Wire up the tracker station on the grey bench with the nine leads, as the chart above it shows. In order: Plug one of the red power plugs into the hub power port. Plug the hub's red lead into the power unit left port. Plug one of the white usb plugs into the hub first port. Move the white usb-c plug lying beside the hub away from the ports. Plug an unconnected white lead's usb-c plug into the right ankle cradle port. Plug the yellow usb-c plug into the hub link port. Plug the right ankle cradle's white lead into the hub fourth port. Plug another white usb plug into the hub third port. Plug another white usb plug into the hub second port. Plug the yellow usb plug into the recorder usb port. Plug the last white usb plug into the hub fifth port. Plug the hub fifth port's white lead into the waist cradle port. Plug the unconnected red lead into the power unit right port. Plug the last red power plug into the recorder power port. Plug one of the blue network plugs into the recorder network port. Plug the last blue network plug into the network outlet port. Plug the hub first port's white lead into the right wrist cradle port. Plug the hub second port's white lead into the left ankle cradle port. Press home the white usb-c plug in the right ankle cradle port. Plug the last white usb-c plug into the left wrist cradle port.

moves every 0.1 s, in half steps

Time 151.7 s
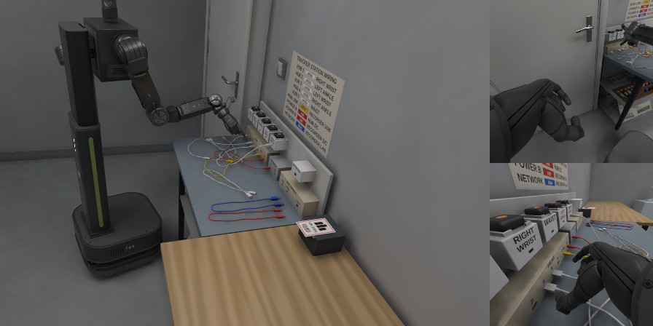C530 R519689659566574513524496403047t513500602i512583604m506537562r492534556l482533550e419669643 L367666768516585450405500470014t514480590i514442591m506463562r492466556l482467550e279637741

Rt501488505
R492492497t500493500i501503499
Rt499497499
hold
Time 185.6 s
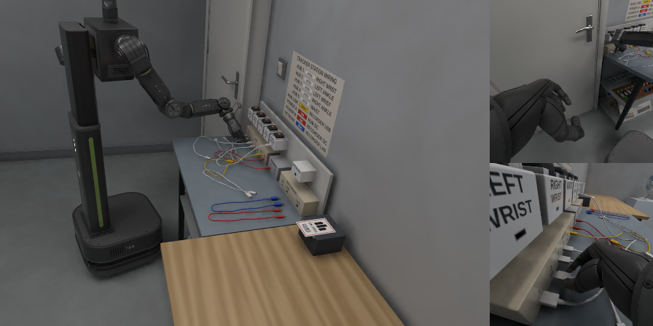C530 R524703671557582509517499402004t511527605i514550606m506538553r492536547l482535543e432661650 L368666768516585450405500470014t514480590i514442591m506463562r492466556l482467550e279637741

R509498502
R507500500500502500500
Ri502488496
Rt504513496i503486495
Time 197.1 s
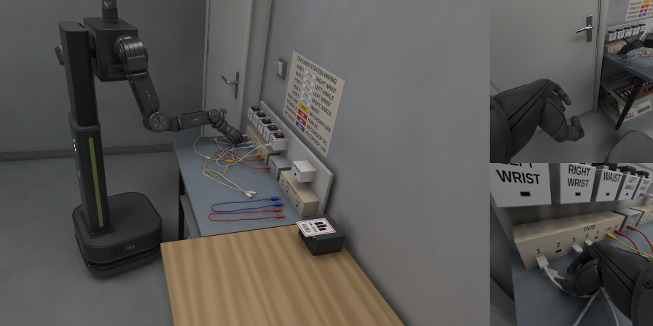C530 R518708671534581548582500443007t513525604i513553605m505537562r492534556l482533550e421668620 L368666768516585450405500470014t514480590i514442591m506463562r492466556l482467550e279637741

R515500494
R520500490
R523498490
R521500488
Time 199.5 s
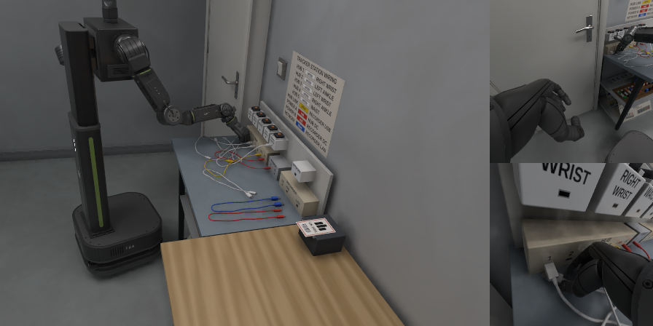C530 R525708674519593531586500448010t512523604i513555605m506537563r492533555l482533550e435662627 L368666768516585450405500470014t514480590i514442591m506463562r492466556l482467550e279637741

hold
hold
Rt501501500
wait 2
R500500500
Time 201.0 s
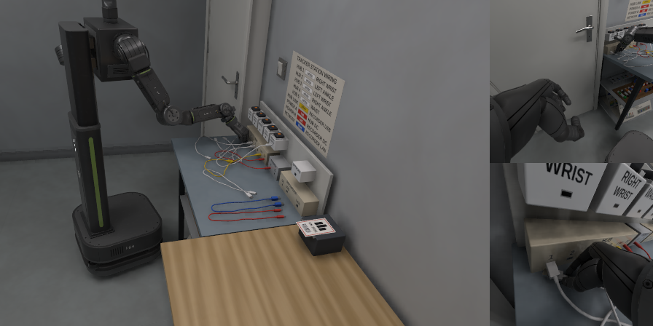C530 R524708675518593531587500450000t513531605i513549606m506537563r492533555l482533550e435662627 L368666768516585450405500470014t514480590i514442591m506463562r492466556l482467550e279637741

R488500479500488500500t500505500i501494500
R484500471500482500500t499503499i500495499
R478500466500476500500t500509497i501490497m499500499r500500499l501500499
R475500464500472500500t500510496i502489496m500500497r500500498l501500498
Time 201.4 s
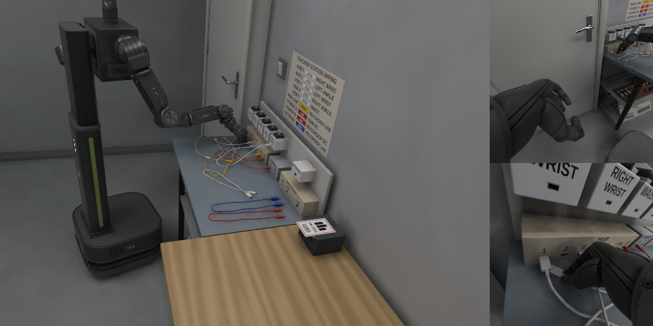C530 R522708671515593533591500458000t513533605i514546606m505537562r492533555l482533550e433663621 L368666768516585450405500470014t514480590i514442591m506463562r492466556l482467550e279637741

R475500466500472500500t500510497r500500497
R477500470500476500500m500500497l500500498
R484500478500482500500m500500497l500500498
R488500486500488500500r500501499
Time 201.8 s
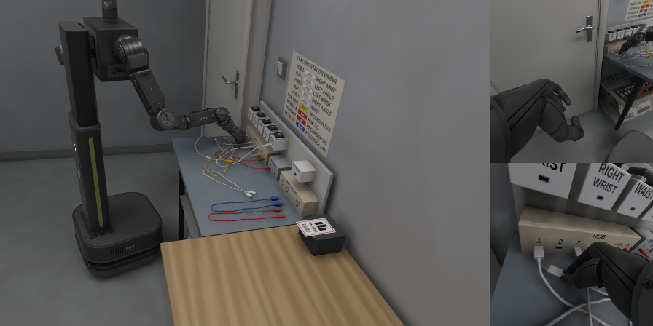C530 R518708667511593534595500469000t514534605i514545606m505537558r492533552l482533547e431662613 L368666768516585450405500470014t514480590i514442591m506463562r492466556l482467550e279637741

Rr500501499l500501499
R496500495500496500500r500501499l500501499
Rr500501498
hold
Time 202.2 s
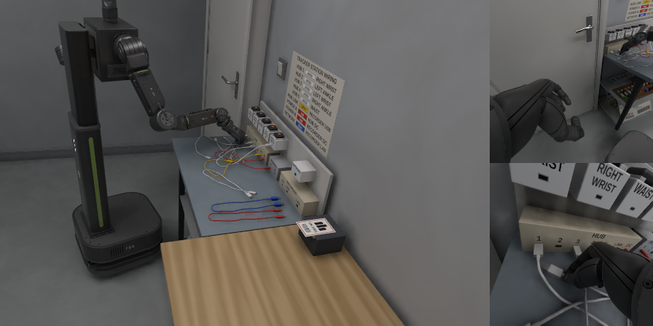C530 R518708666510593534596500472000t514534605i514545606m506537557r492535551l482534546e431662611 L368666768516585450405500470014t514480590i514442591m506463562r492466556l482467550e279637741

hold
R498500499503500500500i501491497
R498498499504500498500t499504498i500495498m500500501r500500501l500500501
R498498499506500499500t499495499i499505499m500500503r499500503l500499502
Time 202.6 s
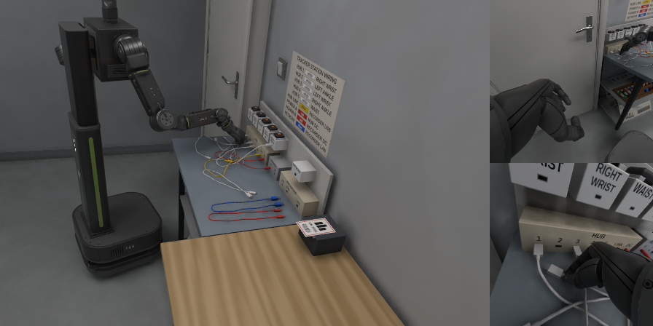C530 R518708666510593535596500472000t513533605i514545606m506537558r492535551l482534547e431662611 L368666768516585450405500470014t514480590i514442591m506463562r492466556l482467550e279637741

R500498497507500498500t499487500i499512500m500500505l500499503
R500498497507500498500t500487500i499513500r500500503
R498498499507500498500
R497500500507500498500t500496500l500500501
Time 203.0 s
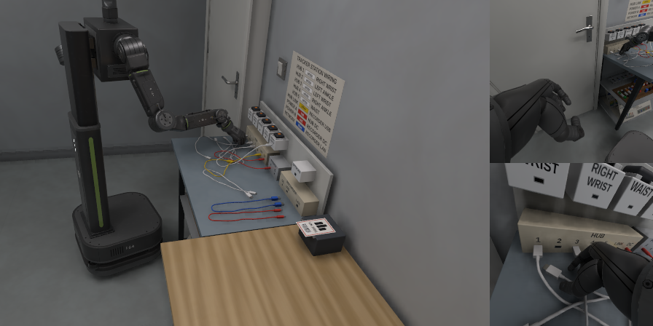C530 R518708666511592538596500472014t513520605i513558606m506537562r492535554l482533549e430662610 L368666768516585450405500470014t514480590i514442591m506463562r492466556l482467550e279637741

R500500503507500498500r500499501
R501500508508500499500e501500498
R503500512510502497500
R502498517510504497500r500500501
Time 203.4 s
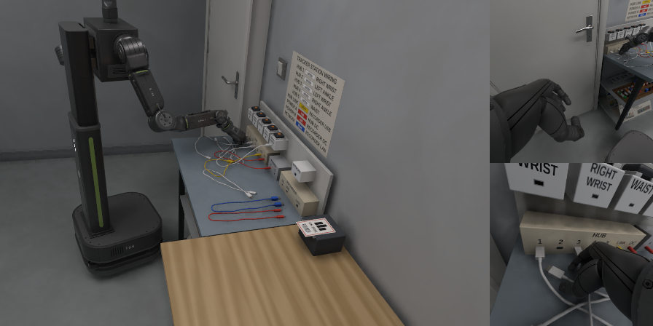C530 R518708667512590542596500472016t513520605i513559606m506537562r492534555l482533550e430662610 L368666768516585450405500470014t514480590i514442591m506463562r492466556l482467550e279637741

R503498520510504497500
R502498514507504498500
R501500508
hold
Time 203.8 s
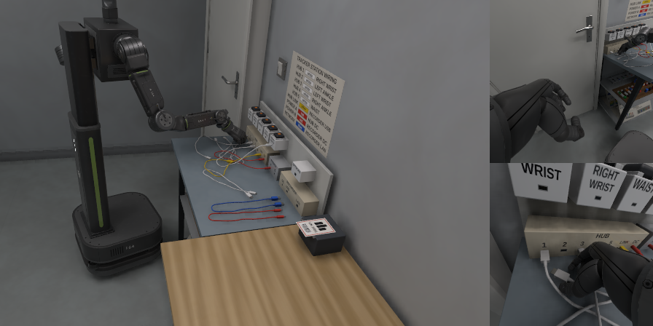C530 R519708670514588545595500470016t513520605i513559606m506537562r492534556l482533550e430663612 L368666768516585450405500470014t514480590i514442591m506463562r492466556l482467550e279637741

hold
hold
R496500502507512498500t500502500i500498500
R493502502511522496500t501507499i501493499m500500499r500500499
R492502504t500503500i500497500m499500500r500500499
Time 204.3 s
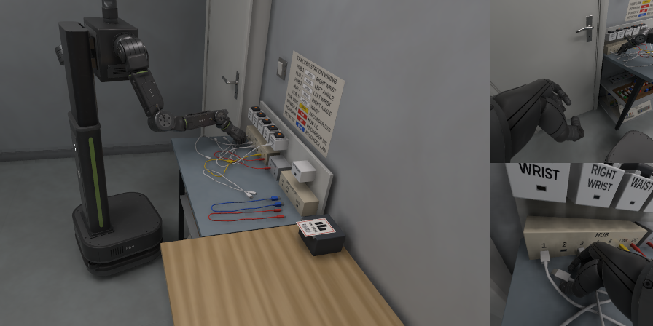C530 R519708670516587546594500467014t513521605i513558605m506537562r492534556l482533550e428664613 L368666768516585450405500470014t514480590i514442591m506463562r492466556l482467550e279637741

R496502502505514496500t500502500i500498500
Rt500508498i501492498m500500499r500500499l501500499
Rt501516495i502484495m500500497r500500497l501500498
Rt502520493i503481493
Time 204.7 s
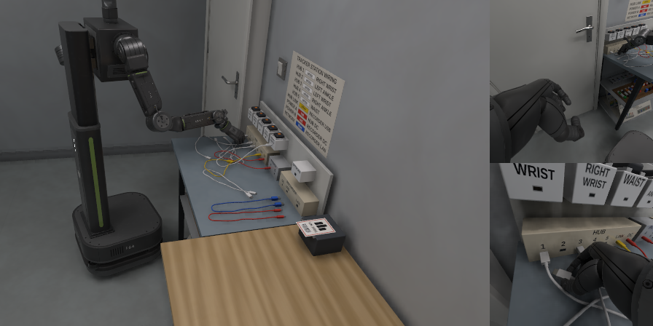C530 R518708671521586547592500460004t513527604i513551605m505537561r492534554l482533549e426666615 L368666768516585450405500470014t514480590i514442591m506463562r492466556l482467550e279637741

R498500499t501512496i502489496m500500497l501500498
Rt500509497i501492497m500500497r500500498l500500498
Ri500491497r500500498
Rm500500497r500500498l500500498
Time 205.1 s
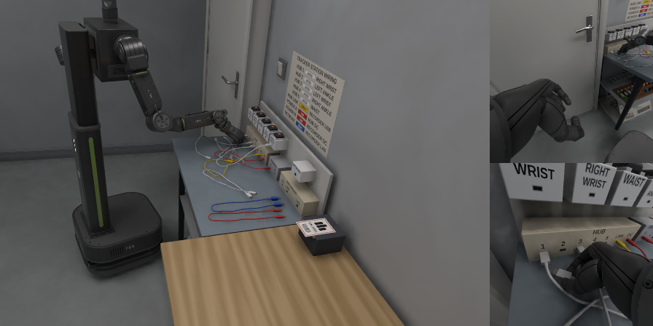C530 R518708671521586547592500460004t513528603i513551605m505537557r492534551l482533546e426666616 L368666768516585450405500470014t514480590i514442591m506463562r492466556l482467550e279637741

Rt500509498r500500498
hold
Rm500500498r500501498l500501498
hold
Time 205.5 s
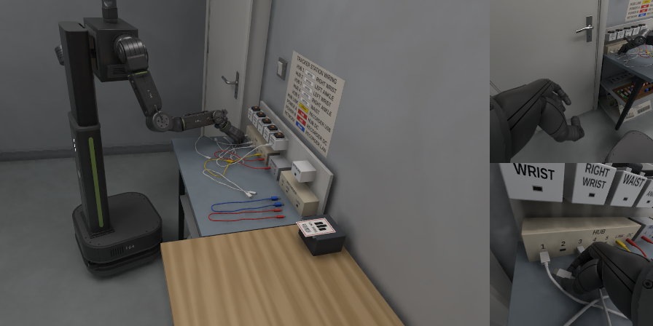C530 R518708671521586547592500460004t513528604i513552605m505537554r492534549l482534544e426666616 L368666768516585450405500470014t514480590i514442591m506463562r492466556l482467550e279637741

hold
R500496497
R500490497500502500500t501511496i502488496m500501499r499501499l500501499
R498480499501516498500
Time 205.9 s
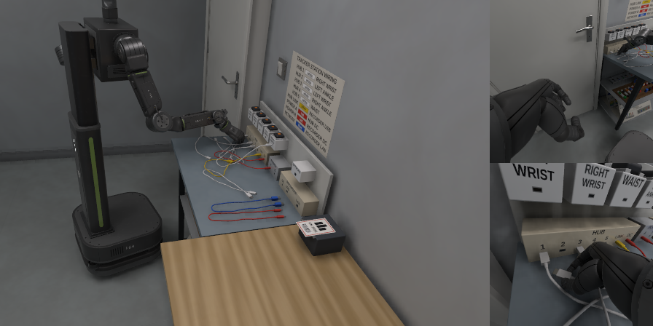C530 R518707671521586547591500459004t513528604i513551605m505538553r492535548l482535543e426666615 L368666768516585450405500470014t514480590i514442591m506463562r492466556l482467550e279637741

R498474499503534500500t501512496
R497474500503556500500t500506498i501493498r500501499e478518569
R499480502503572500500t500508498i501491498e490512580
R502486501501584498500t501510497i502489497e504504588
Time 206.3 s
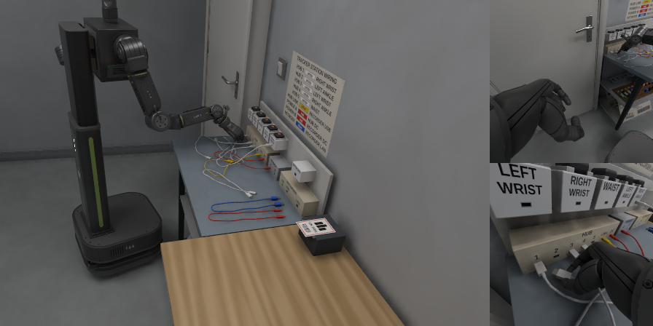C530 R519704671533585541577501436005t513527604i513551605m505538552r491536547l482535542e423668623 L368666768516585450405500470014t514480590i514442591m506463562r492466556l482467550e279637741

R506492502501588498500t501512497i502487496e515496596
R510496503500590497500t502514496i503486495e519486614
R511498506500584497500t502516495i503485494
R512500507500562497500t502516494i502484493
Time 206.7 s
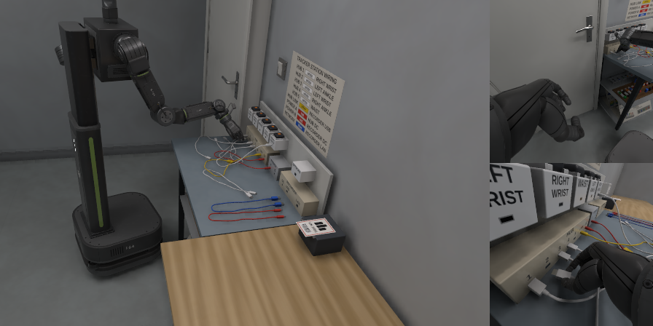C530 R521704670549584523541501409004t513528604i515551605m505538552r491536547l482535542e426667638 L368666768516585450405500470014t514480590i514442591m506463562r492466556l482467550e279637741

R510502507
R508502503
Rt502514495i502487495
R501500498500504500500t502508498i501492498
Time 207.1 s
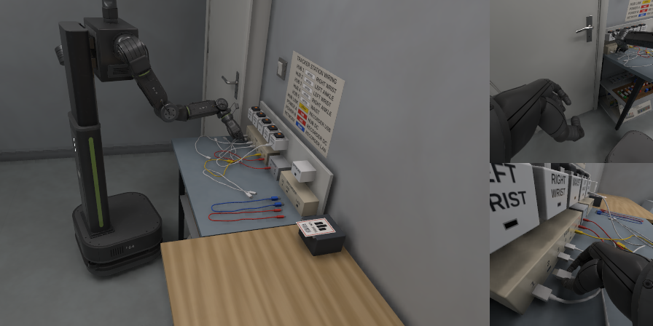C530 R522704671551584517531500405004t513528604i513551605m505538552r491536547l482535542e428664645 L368666768516585450405500470014t514480590i514442591m506463562r492466556l482467550e278637741

Rt502506498i501494498
Ri501493498r500500501
Rt501506498m500500501l500500501
hold
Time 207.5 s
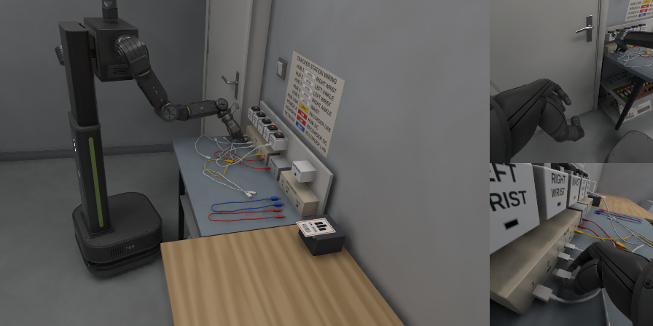C530 R522704671552584516530500404005t513527604i513552605m505538553r491536547l482535543e429664646 L368666768516585450405500470014t514480590i514442591m506463562r492466556l482467550e278637741

hold
R502498501496506502500
R505496504490514503500t501508498i501492498
R508496506r500500499
R511496506
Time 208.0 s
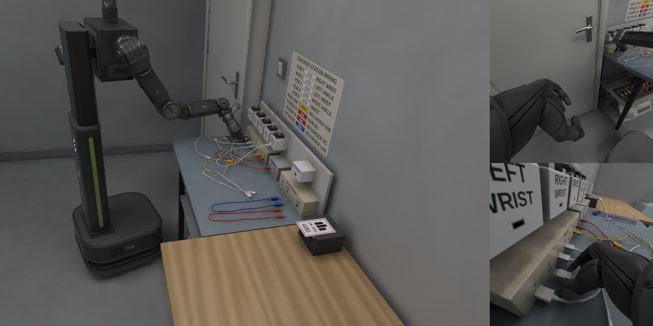C530 R523704671551585511525498403005t513528604i513552605m505538553r491536548l481535543e431662648 L368666768516585450405500470014t514480590i514442591m506463562r492466556l482467550e278637741

R510498503i502491497m500500499l500500499
R510498500
R510498500
R510498500
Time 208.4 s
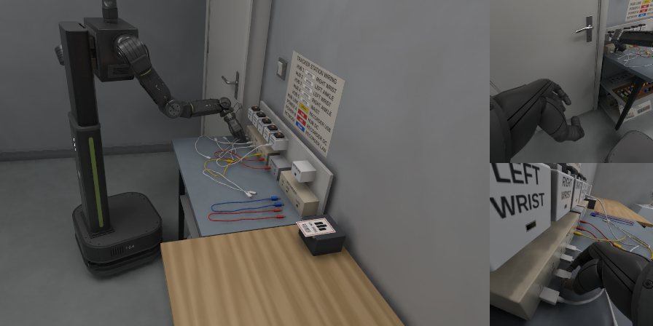C530 R524704672551585509524496403005t513527604i514551605m505538552r492536547l481535542e433661650 L368666768516585450405500470014t514480590i514442591m506463562r492466556l482467550e278637741

R507500500
Rt502509497i501490497
Rt503511496i501488496
Rt504513496i502486495
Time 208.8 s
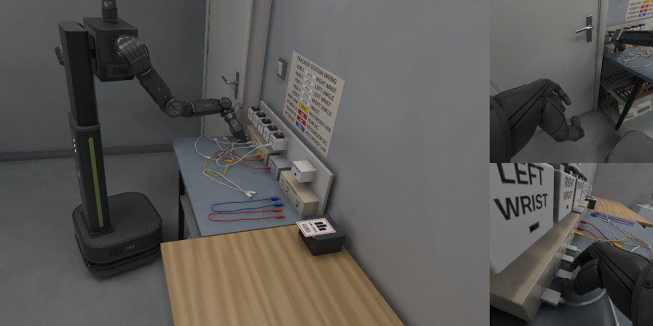C530 R525704672551585509524496403004t512528604i513552605m505538552r492536547l481535542e434660650 L367666768516585450405500470014t514480590i514442591m506463562r492466556l482467550e279637741

Rt504515495i503484494
Rt504516494i503482493
Rt505519493i504479491
R501498498t505520492i504478490
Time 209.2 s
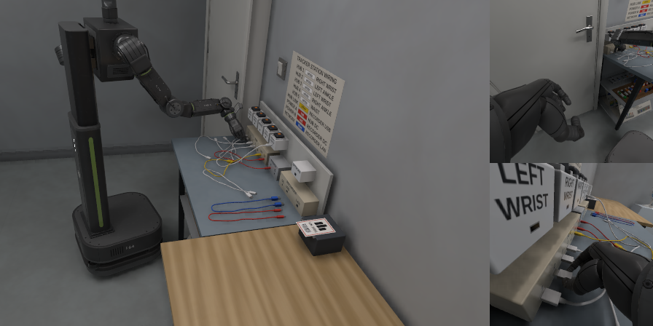C530 R525704672551585509524496403003t512529603i513552605m505538552r492536547l481535542e434660651 L367666768516585450405500470014t514480590i514442591m506463562r492466556l482467550e279637741

R498498496
hold
hold
R501498498500502500500
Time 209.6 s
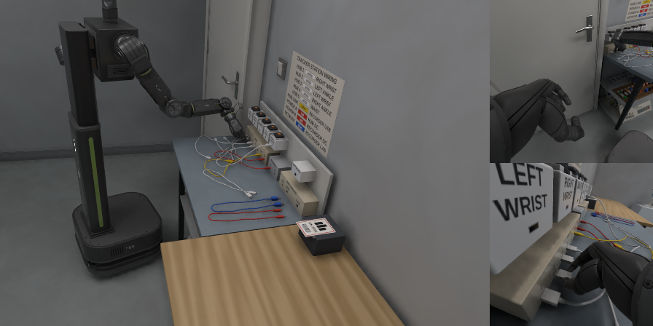C530 R525704672551585510524497403003t513528604i513551605m505538552r492536547l481535542e433661650 L368666768516585450405500470014t514480590i514442591m506463562r492466556l482467550e279637741

R503498500500504500500
R506498502500506500500t504518493i503482493
R508500503500508500500t504520492i504480492
Rt505521491i504479490
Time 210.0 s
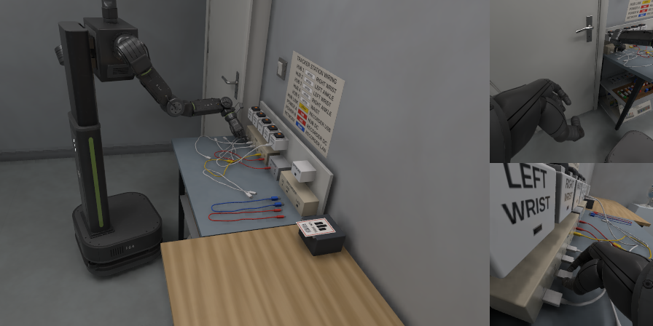C530 R525704672551585508521496402003t512529604i513552605m505538552r492536547l481535542e434659651 L367666768516585450405500470014t514480590i514442591m506463562r492466556l482467550e279637741

R504500501
hold
hold
hold
hold
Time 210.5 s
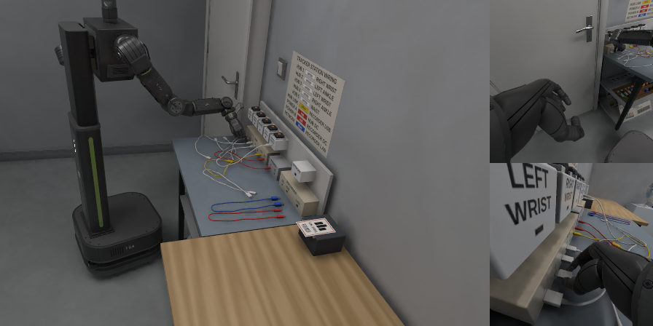C530 R525704672551585507520496402003t512529603i514552605m505538552r492536547l481535542e435659652 L367666768516585450405500470014t514480590i514442591m506463562r492466556l482467550e279637741

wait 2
R504500501501502498500t506522490i504475489
R504502501t507524489i505473487
R507502500500506500500t507525488
R509502502500508500500
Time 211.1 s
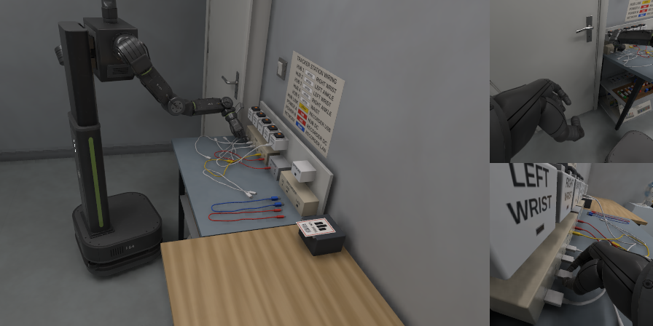C530 R526704672552585506518496402003t512529603i513552605m505538552r492536547l481535542e435658653 L367666768516585450405500470014t514480590i514442591m506463562r492466556l482467550e279637741

R510502503502510501500
R512502504502508501500
hold
hold
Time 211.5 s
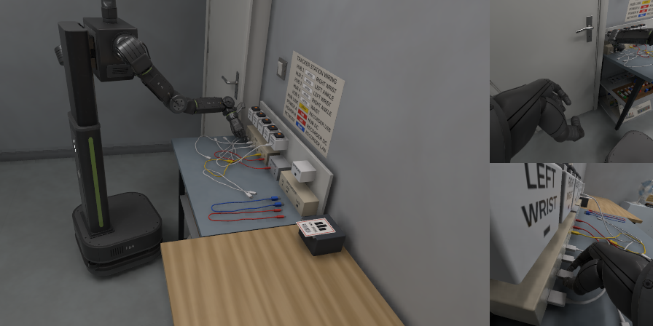C530 R526704673551586504514497401002t511530603i513552605m505538552r492536547l481535542e437656655 L367666768516585450405500470014t514480590i514442591m506463562r492466556l482467550e279637741

R507500500501502498500
hold
hold
R507502500500500500500
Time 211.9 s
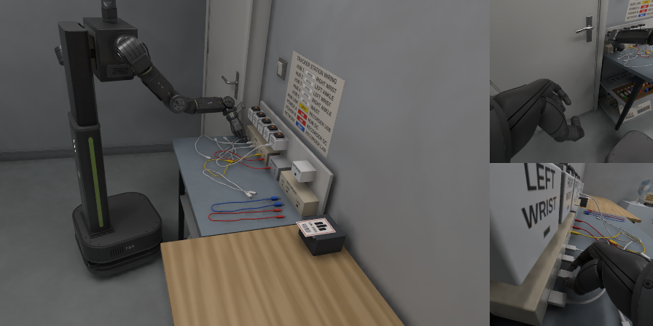C530 R526704673552585504513497401002t511530603i513552605m505538552r492536547l481535542e438656655 L367666768516585450405500470014t514480590i514442591m506463562r492466556l482467550e279637741

hold
hold
Rt509524489
hold
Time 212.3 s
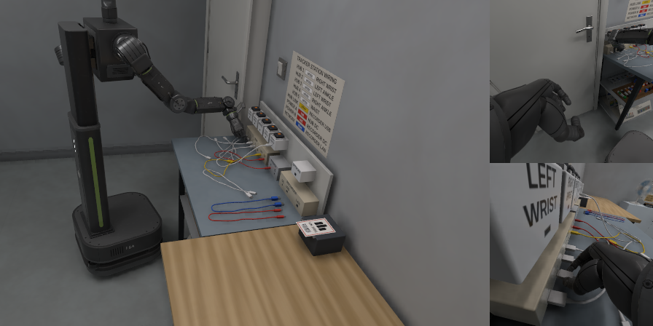C530 R526704673552586504513497401002t512530603i513552605m505538552r492536547l481535542e438656655 L367666768516585450405500470014t514480590i514442591m506463562r492466556l482467550e279637741

hold
R508500499
hold
hold
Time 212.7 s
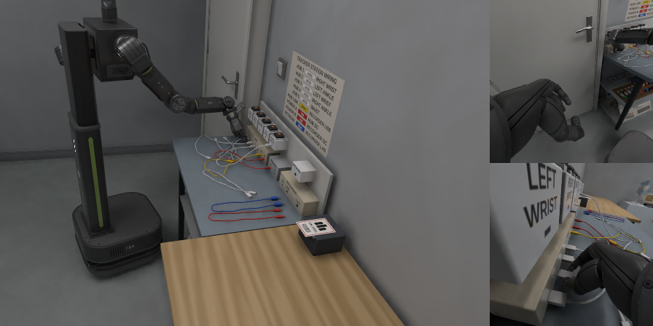C530 R526704673552586504513497401003t512530603i513552605m505538552r492536547l481535542e438656655 L367666768516585450405500470014t514480590i514442591m506463562r492466556l482467550e279637741

hold
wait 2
R510502500501500498500t509525488i506472486
R511504498501502496500
R513504500501504496500
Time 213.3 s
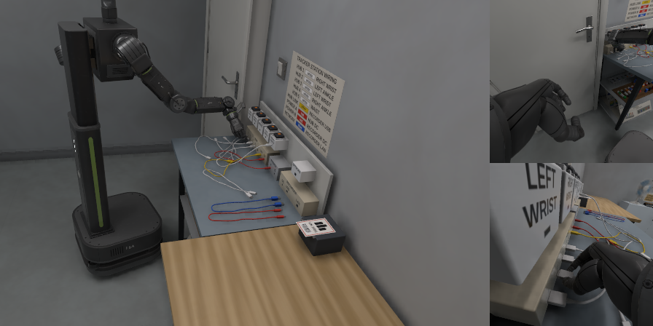C530 R526704673552585504513497401002t512530603i513552605m505538552r492536547l481535542e438656655 L367666768516585450405500470014t514480590i514442591m506463562r492466556l482467550e279637741

R514502501501506496500
R513502502501506496500
R515502504501506496500
hold
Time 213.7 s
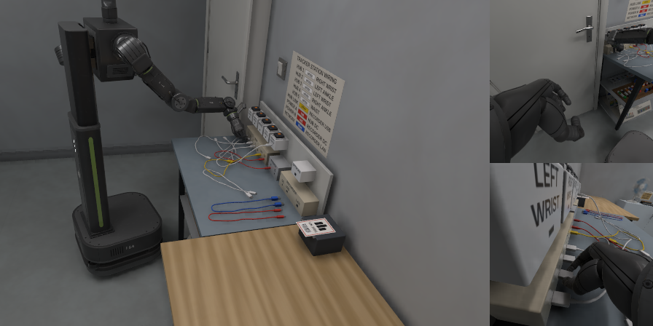C530 R527704673554584502509497400002t512530603i513552605m505538552r492536547l481535542e439654656 L367666768516585450405500470014t514480590i514442591m506463562r492466556l482467550e279637741

hold
R510502500501502498500
Rt510525488
hold
hold
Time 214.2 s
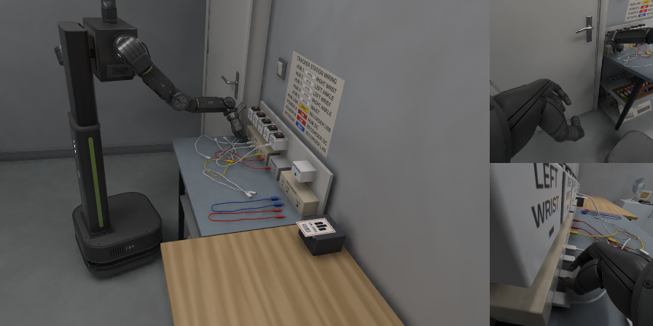C530 R527704673555584502508497400002t512530603i513552605m505538552r492536547l481535542e440654657 L367666768516585450405500470014t514480590i514442591m506463562r492466556l482467550e279637741

R504500495501490498500
R500500493501482498500
R497500490500478500500
R496500492500480500500
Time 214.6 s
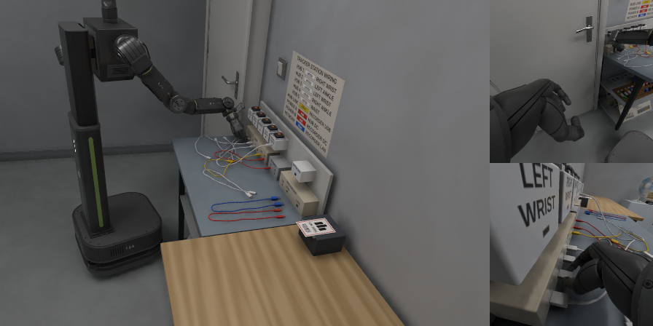C530 R527704673554584506515497401003t513529603i513552605m505538552r492536547l481535542e437657654 L367666768516585450405500470014t514480590i514442591m506463562r492466556l482467550e279637741

hold
hold
hold
hold
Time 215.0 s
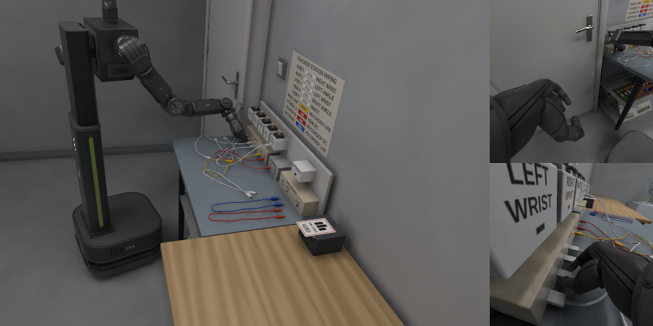C530 R527704673554584509520497402003t515529604i513551605m505538552r492536547l481535542e435659652 L368666768516585450405500470014t514480590i514442591m506463562r492466556l482467550e279637741

hold
Rt503514495i502485495
Rt499500500i500500501
Rt500499500i500501500
R498500496t501499500i500501500
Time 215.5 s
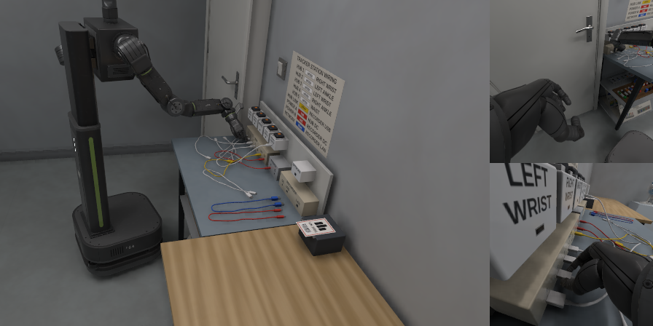C530 R527704673554584509520497402006t514527604i513553606m505538552r492536547l481535542e435659652 L368666768516585450405500470014t514480590i514442591m506463562r492466556l482467550e279637741

Rt501499499i500502499
Rt501498500
Rt500494500i500505500m500499504r500499503l501499503
Rt499495500i500503500m500499503l500499502
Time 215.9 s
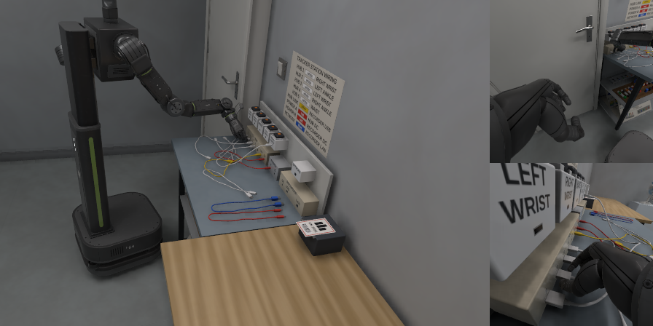C530 R526704672554584509520497402012t515523604i513557605m505537554r492535548l482534544e434659652 L368666768516585450405500470014t514480590i514442591m506463562r492466556l482467550e279637741

Rt498497500i500502500m500499507r500499506l501498505
Rm500499506l500499503
Rm500500505
Rm500501503r500500502l500500501
Rl501500501
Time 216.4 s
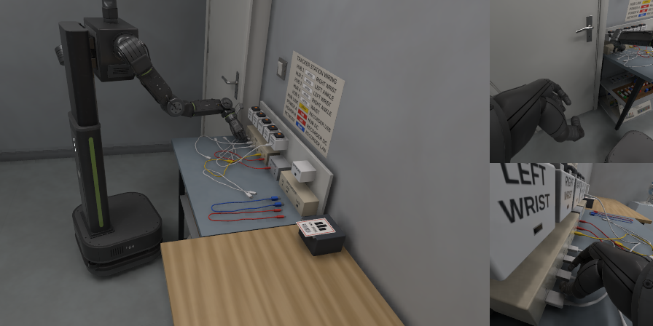C530 R526704672554584509520497402014t513521604i513558605m505536561r492534554l482533548e434659652 L368666768516585450405500470014t514480590i514442591m506463562r492466556l482467550e278637741

Rl501500501
R500496497r500500501l500500501
R497490498l500500502
R485478494500498500500r500499501
R466462489500494500500e452528491
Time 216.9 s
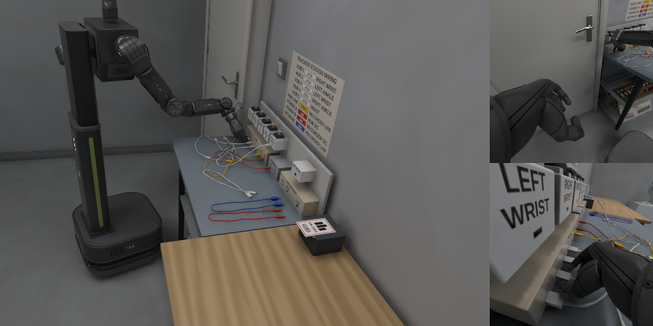C530 R526703672554584509520497402014t513521604i513558605m505537562r492534555l482533550e434660651 L368666768516585450405500470014t514480590i514442591m506463562r492466556l482467550e278637741

R441448478500482503500t500503500i500496500e416544485
R414440468500468507500e387556470
R398438456497454510500e377556448
R389442452496442512500t500502500i500497499e377550428
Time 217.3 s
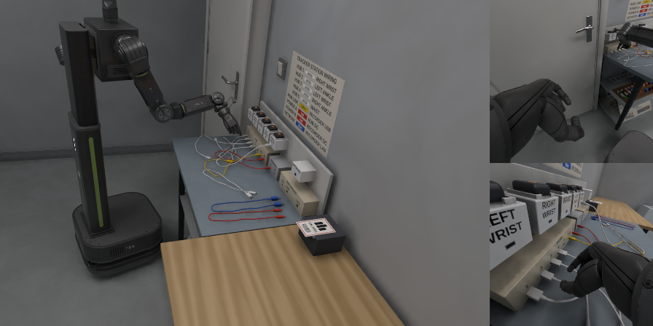C530 R515695669550585516534498406010t513523604i513554605m505537562r492534556l482533550e419667647 L367666768516585450405500470014t514480590i514442591m506463562r492466556l482467550e278637741

R389448444496436512500t501511497i502488496m500500499r500500498l500500498
R394454435493432512500t499500500i500501500m500500501r500501500l501500500
R403464420493432512500t500508498i501493498m500500499r500500499l500500499
R416472402492434511500t499496502i499506502m500500501r500500501l500500501
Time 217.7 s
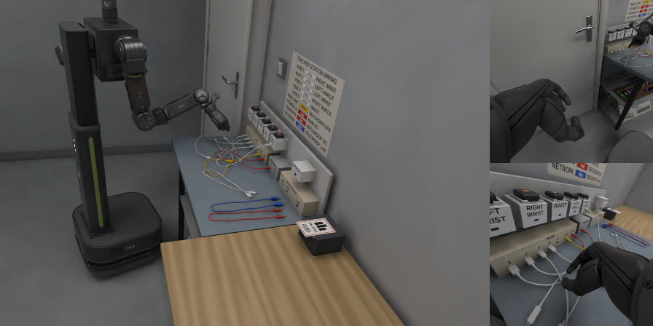C530 R498688660536589528563499422002t513528603i514549604m505537562r492534555l482533549e403673632 L367666768516585450405500470014t514480590i514442591m506463562r492466556l482467550e279637741

R431484386493442510500t500504499i500496499m500500499r500500499l500500499e439484334
R446494369495456506500t500495502i499506502m500500501r500500501l500500501e445470334
R457502360496472505500t500496501e443460350
R464506355e438454373
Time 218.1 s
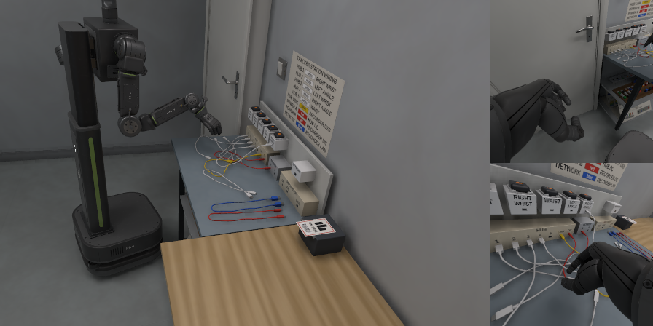C530 R489687642524591533581500441005t513527604i513552605m505537562r492534555l482533550e394670608 L367666768516585450405500470014t514480590i514442591m506463562r492466556l482467550e279637741

R466506355
R466508355
R468514356
R470524357
